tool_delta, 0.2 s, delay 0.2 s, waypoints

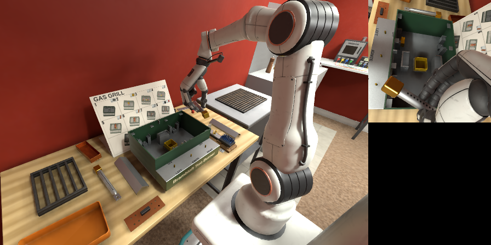R 99 391 713, 37 93 -5, -90 35 -27, 13, tips 22 47 176, 34 81 178, 10 81 178, -15 61 80, -31 59 72. Base. Camera 1401, 4 57 82, 100 -7 0

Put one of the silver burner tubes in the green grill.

R513532485485485468487t504532488i496484493m498485492r500500500l501500501 B500500500
